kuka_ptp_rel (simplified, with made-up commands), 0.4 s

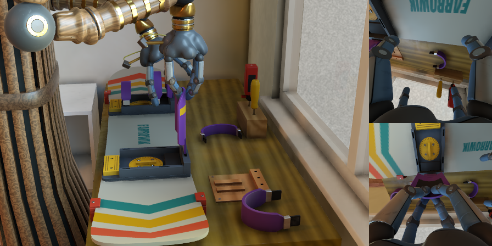R joints -56 -26 30 125 12 -102 -11, 365 -186 268, 0 -1 -100, 75 66 -1, 8, tips 0 -13 179, 16 0 178, -1 14 180, -15 1 179. L joints -11 -34 -8 117 2 -55 -27, 363 81 189, 41 -23 -88, -63 63 -46, 195, tips 0 109 179, 109 0 179, 0 -110 179, -109 0 179. Torso joints 675. Base. Camera 233 -1559 743, 9 92 -38, 99 -10 -1

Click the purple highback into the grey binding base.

R: GRIP(0.0)
R: SET_ring({ring_x 1.0, ring_y -0.3, ring_z 0.0})
L: PTP_REL {A1 0.04, A2 -0.27, A3 -0.01, A4 0.05, A5 -0.11, A6 0.36, A7 0.08}
L: SET_thumb({thumb_x 0.0, thumb_y -1.5, thumb_z -0.7})
L: SET_index({index_x -1.0, index_y 0.0, index_z 0.0})
L: SET_middle({middle_x 0.0, middle_y 1.5, middle_z 0.0})
